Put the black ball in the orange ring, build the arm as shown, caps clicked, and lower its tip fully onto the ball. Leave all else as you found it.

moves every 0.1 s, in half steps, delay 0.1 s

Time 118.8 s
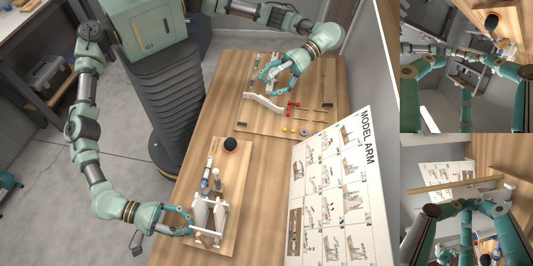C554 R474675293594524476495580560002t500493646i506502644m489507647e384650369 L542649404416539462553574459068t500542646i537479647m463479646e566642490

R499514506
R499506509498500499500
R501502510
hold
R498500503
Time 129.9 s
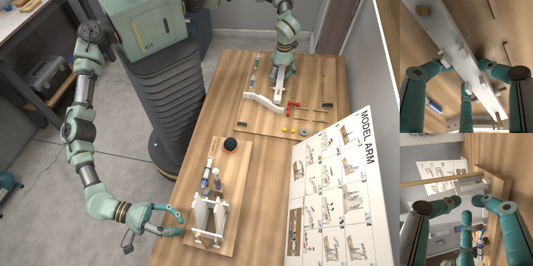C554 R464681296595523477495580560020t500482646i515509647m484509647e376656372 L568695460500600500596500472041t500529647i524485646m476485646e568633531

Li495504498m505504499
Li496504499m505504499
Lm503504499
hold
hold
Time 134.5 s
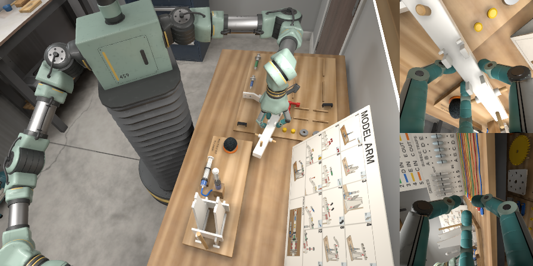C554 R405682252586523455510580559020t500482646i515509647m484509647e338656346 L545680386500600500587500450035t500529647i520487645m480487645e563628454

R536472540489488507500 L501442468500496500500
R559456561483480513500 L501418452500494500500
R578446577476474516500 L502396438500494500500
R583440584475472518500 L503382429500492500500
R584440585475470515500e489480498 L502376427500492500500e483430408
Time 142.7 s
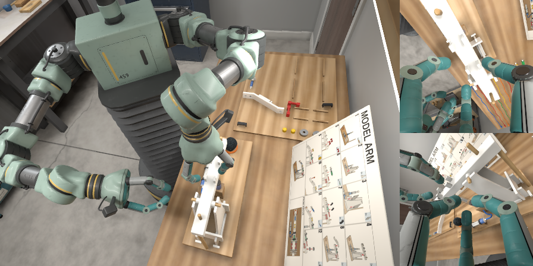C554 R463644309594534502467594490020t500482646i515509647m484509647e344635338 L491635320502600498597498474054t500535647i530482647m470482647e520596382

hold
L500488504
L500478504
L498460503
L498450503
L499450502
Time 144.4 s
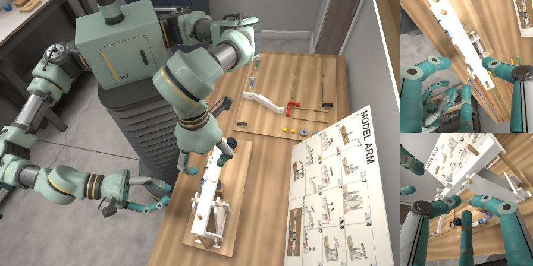C554 R463643308594534501466594489020t500482646i515509647m484509647e344635337 L491624319502600498597498474054t500535647i530482647m470482647e516588381

B536477499
B540474499
B540474499
B536477499
B528482499
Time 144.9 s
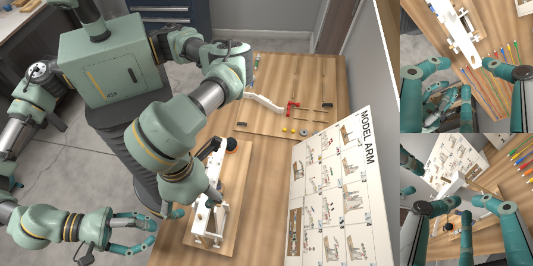C554 R456645283594534501467594490020t500482646i515509647m484509647e338635316 L484625294502600499596498474054t500535647i530482647m470482647e510589360

B517489499
hold
hold
hold
hold
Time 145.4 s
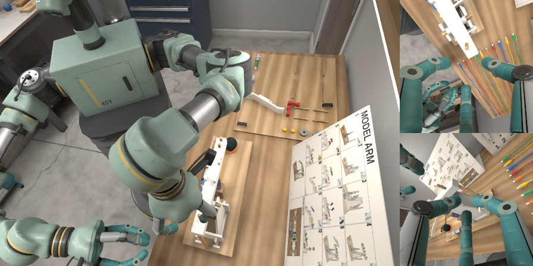C554 R454643279594534501467594489020t500482646i515509647m484509647e334634307 L482624289502600498596498474054t500535647i530482647m470482647e508588351

hold
hold
hold
hold
hold
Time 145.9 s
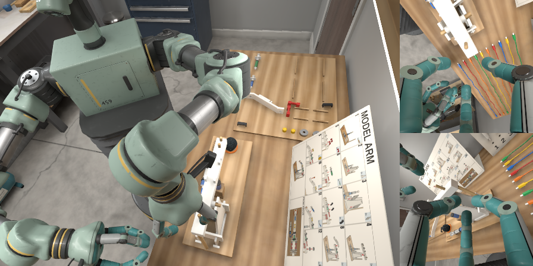C554 R453644277594534501467594490020t500482646i515509647m484509647e335635307 L481625288502600499596498474054t500535647i530482647m470482647e507588351

L514504515499502502500t500504500i503498500m497498500
L530512525501506503500
L556526543500510504500t500503500i503499500
L576532559500512504500
R502498504 L595540575500514507500
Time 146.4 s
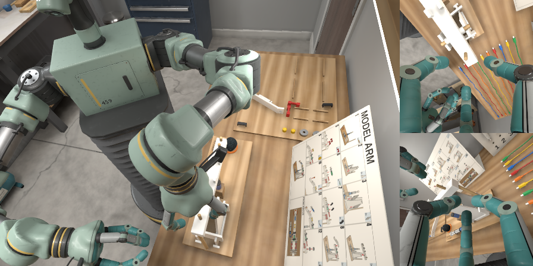C554 R453644278594534501467594490020t500482646i515509647m484509647e335635307 L487627293500600498595499470060t500539647i533481647m467481647e513590354

L603544585500516507500
L605546593499518509500
L601548595499518506500
L597546595499516506500
L593544595500516504500
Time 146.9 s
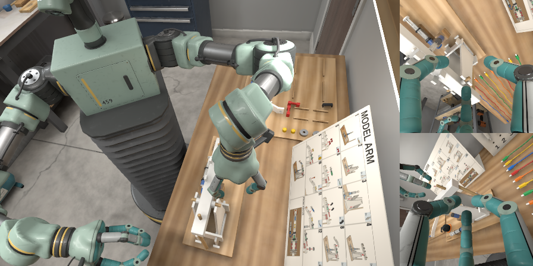C554 R454644278594534501467594490020t500482646i515509647m484509647e335635307 L511639313495600497590504457061t500538647i533481647m467481647e539602377

L590542598500516504500
L590544603500516504500
L590546607498514503500
L586546610499514502500
L582544612499514502500
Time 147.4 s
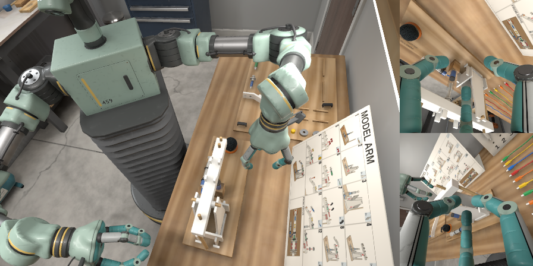C554 R454644278594534501466594490020t500482646i515509647m484509647e335635307 L531649335491600497585506448061t500538647i533481647m467481647e552610403

L580544613500514500500
L573542611500514500500
L570542609498514499500
L568540613498514499500
L569542615498512499500
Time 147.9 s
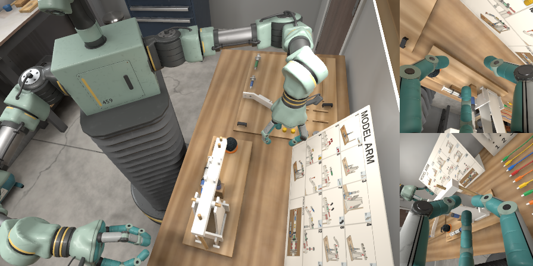C554 R454644278594534501466594490020t500482646i515509647m484509647e335635307 L546658356491599497579505439061t500538647i533481647m467481647e555614425

L565544621499512497500
L563544621500512496500
L559542619500514496500
L554540616500514496500
L553542618500512496500
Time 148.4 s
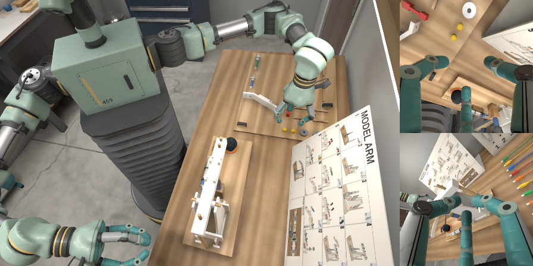C554 R454644278594534501466594490020t500482646i515509647m484509647e335635307 L560668382492600497573504432061t500538647i533481647m467481647e551618450

L553542622501512494500
L552544627502514492500
L550544627502514492500e459502580
L544542622502514492500e459504573
L541538611502512492500e463504562
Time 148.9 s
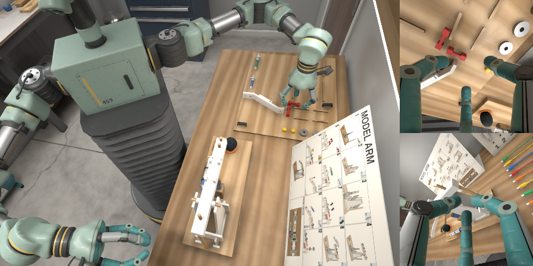C554 R454644278594534501466594490020t500482646i515509647m484509647e335635307 L572678409496600498566501425061t500538647i533481647m467481647e543619471

L531530588501510494500e471502545
L522522564501506494500e482500531
L511512537e489500514
L503504518501502498500e497500505
Le501500498
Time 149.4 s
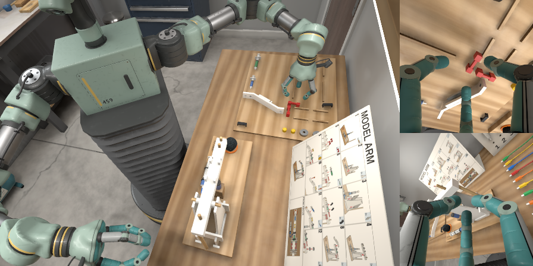C554 R454644278594534501466594490020t500482646i515509647m484509647e335635307 L578684424500600499562500421061t500538647i533481647m467481647e536619481

hold
L499496502
hold
L497496501
L496502500
L497508498
L495520497
L496530495
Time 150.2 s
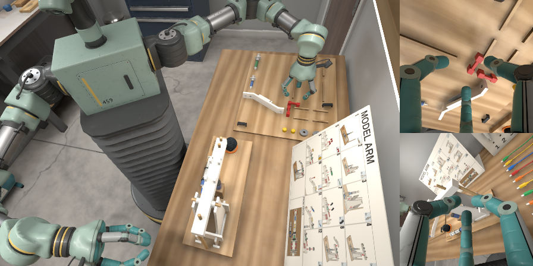C554 R454644278594534501466594490020t500482646i515509647m484509647e335635307 L578685424500600500561500421061t500539647i533481647m467481647e536619481

L495536497
L497536498
L497532501
L497526501e504514493
L497516501
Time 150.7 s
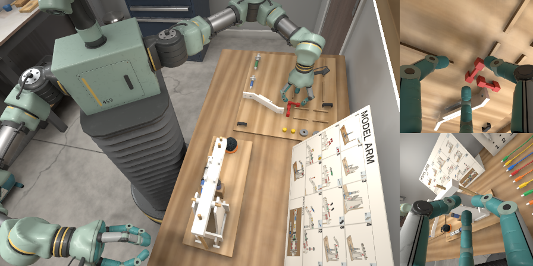C554 R454644278594534501466594490020t500482646i515509647m484509647e335635307 L577692423499600500561500421061t500538647i533481647m467481647e537621480

L497508501
hold
L498500503501500498500
hold
Lt500496500i496502500m504502500
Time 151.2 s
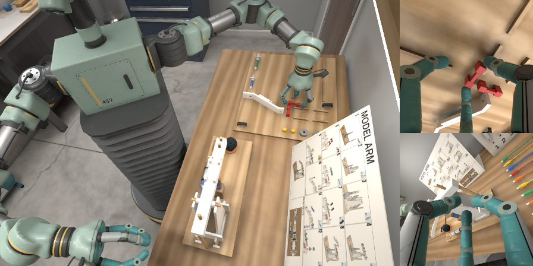C554 R454644278594534501466594490020t500482646i515509647m484509647e335635307 L578695423500600500561500421061t500538647i533481647m467481647e537623480

Lt500495500i495503500m509505500
Lt500495500m504503500
Lt500494500i495503500m504503500
Lt500499500i495503500m499500500
Lt500497499i497501499m504503499
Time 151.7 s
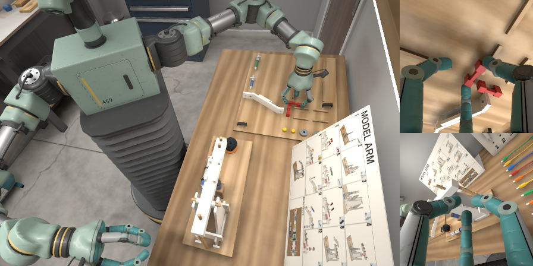C554 R454644278594534501466594490020t500482646i515509647m484509647e335635307 L578695423501600500561499421052t500536647i528484647m472483647e537623480

L496500502t500494498i494503498m509506497
Lt500490497i491505496m513508495
Lt500489497
Lt500489497m509510496
hold
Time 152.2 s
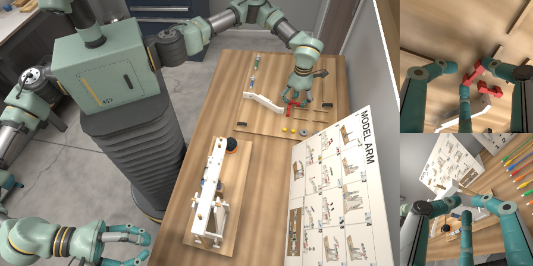C554 R454644278594534501466594490020t500482646i515509647m484509647e335635307 L578695423500600500561500421041t500534646i518490643m477481646e537623480

Lm507513497
Lm506513497
hold
hold
hold
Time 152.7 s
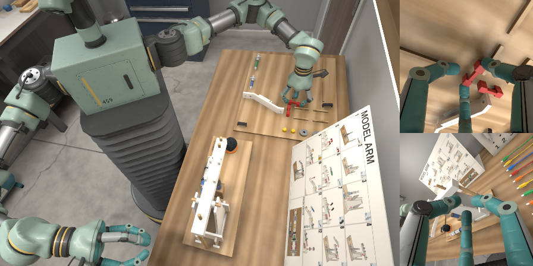C554 R454644278594534501466594490020t500482646i515509647m484509647e335635307 L577695423500600500561500421040t500534646i517490643m476482646e537622480

L497496501
L496496500
Lm507514496
hold
hold
R510492515498494503500 L497492501
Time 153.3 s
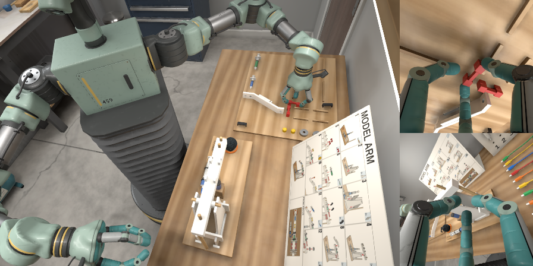C554 R454644278594534501466594490020t500482646i515509647m484509647e335635307 L577695423500600500561500421040t500534646i517490643m475482646e537622480

R524486530497488510500 L497486501
R547476554492476516500 L497472501
R564470573489468522500 L497460501
R575464585487462525500 L492448490499504502500
R577464586487462525500 L480442474501510503500
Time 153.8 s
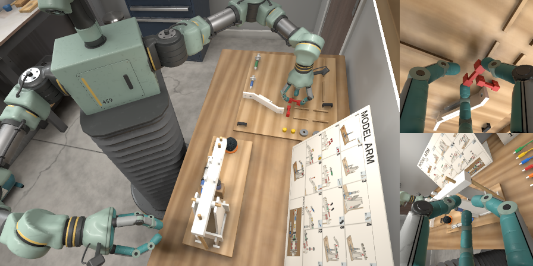C554 R462641288589543513460589480020t500482646i515509647m484509647e342629304 L577690423500600500561500421040t500534646i517490643m475482646e536621480

R564470573490466520500 L462442442501520505500m506514496e524488468
R546478555494474515500 L445444416503528507500e537494450
R523486532498484508500 L432446395502534508500
L427446384502538508500
L422446381503540511500
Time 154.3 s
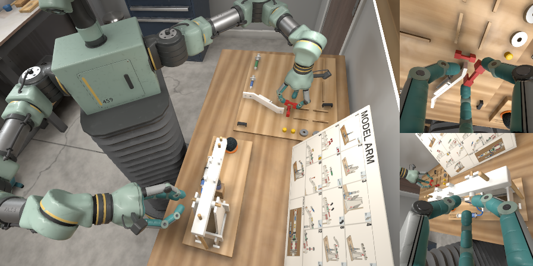C554 R474636301579555527455583466020t500482646i515509647m484509647e359618302 L568679408496600501546503411041t500534646i517490643m474483646e541619473

L422448381503540511500
L424450385501538510500
L428452390501538510500
L428452390500538512500
L426450386500538512500
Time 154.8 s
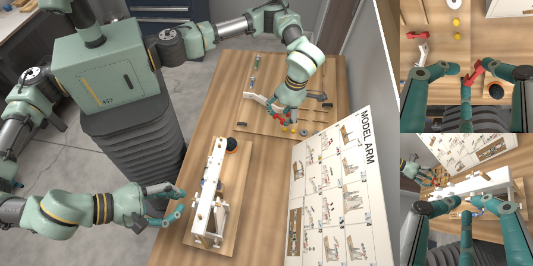C554 R474636301579555528455583466020t500482646i515509647m484509647e360618302 L552669382490599505518507402041t500534646i517490643m473483646e551617452

L424450382497538512500
L423448379497540512500
L423448379497540512500
L424448382497540512500e490478357
L426450386496538511500
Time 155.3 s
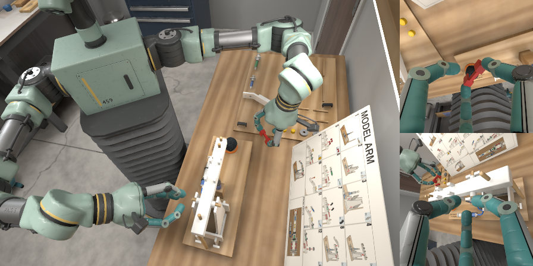C554 R474636301579555528455583466020t500482646i515509647m484509647e360618302 L536658356483598508488506401041t500534646i517490643m473483646e555617423

L428452390496536511500
R498496503 L427452389496536511500
L426450386495536513500
L424450382495538513500
L422448381492538514500
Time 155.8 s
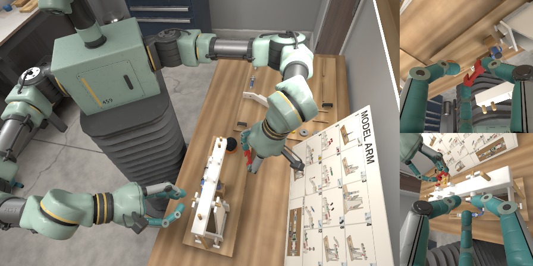C554 R474636301579555528455583466020t500482646i515509647m484509647e360618302 L521648331476596511461501408041t500534646i517490643m473483646e549611394

L422450381492538514500
L423450384492538514500
L430456395493534512500
L439468410494530510500
L456490437493520508500
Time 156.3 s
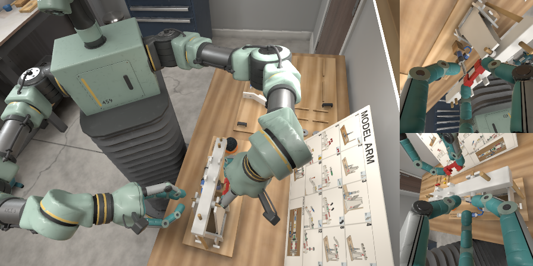C554 R474636301579555528455583466020t500482646i515509647m484509647e360618302 L505638306470594515437492423041t500534646i517490643m473483646e533601368

R498498503 L471510459495512504500
L485520482496506502500
L494520494
hold
L498506503
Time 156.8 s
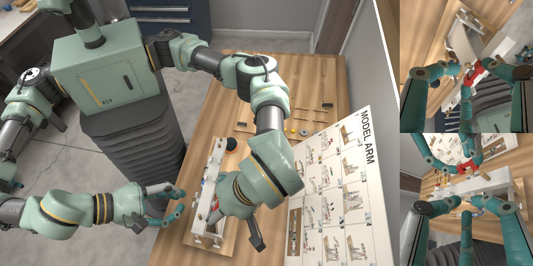C554 R474636301579555528455583466020t500482646i515509647m484509647e360618302 L501641298468594515431488428041t500534646i517490643m473483646e524600359

hold
hold
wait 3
L499498506
R497498501
hold
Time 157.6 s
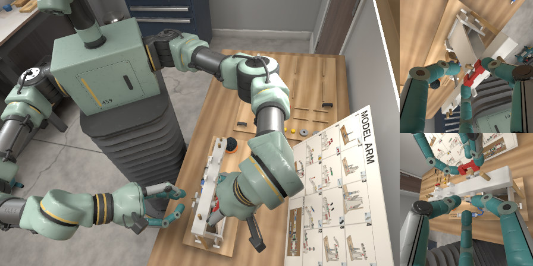C554 R474636301579555528455583466020t500482646i515509647m484509647e360618302 L501641298468594515432488428041t500534646i517490643m473483646e525601359

hold
hold
L497506505502496501500
L496512507505492503500
L496514507
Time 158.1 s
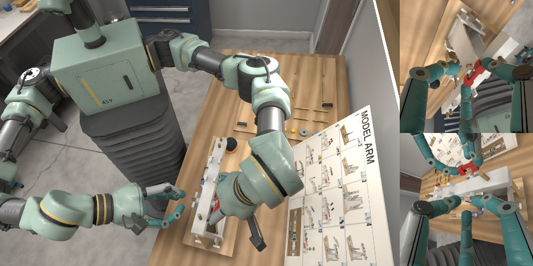C554 R474636300579555528455583466020t500482646i515509647m484509647e360618302 L501642299468594515433488427041t500534646i517490643m473483646e525601359

L497508505
hold
hold
L492498505
L490498506
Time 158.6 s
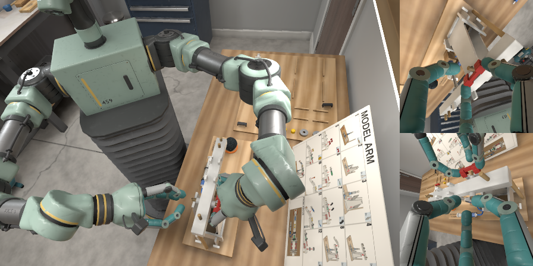C554 R474636300579555528455583466020t500482646i515509647m484509647e360618302 L501644299466593516434489425041t500534646i517490643m473483646e525603359

L490498508
L495498509
L498496508
L497496505498500496500
L495496504497500489500
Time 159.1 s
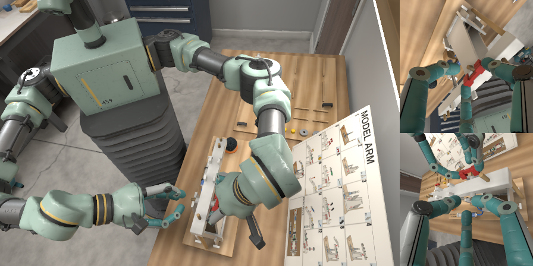C554 R474636300579555528455583466020t500482646i515509647m484509647e360618302 L500644300466593516434489425041t500534646i517490643m473483646e526603360

L492496505494500483500
L492496505493500480500
L492496505492502479500
L492496505492504479500
L493496503490506478500
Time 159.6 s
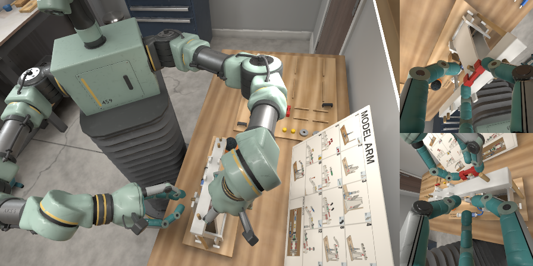C554 R474636300579555528455583466020t500482646i515509647m484509647e360618302 L499644300479597512433494426041t500534646i517490643m473483646e527602361

L493496503491504480500
L493496503490502482500
L494496506491496488500
L494498506493492491500
L497498505495492497500
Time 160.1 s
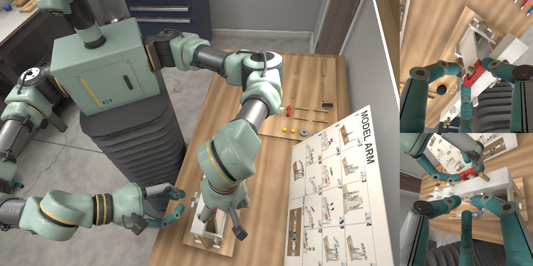C554 R474636300579555528455583466020t500482646i515509647m484509647e360618302 L499643300492600505432498427041t500534646i517490643m473483646e527600362

L500500504496496500500
L501500503497504501500
L502500501497508501500
L499498502500506500500e493508491
L496496502500500500500
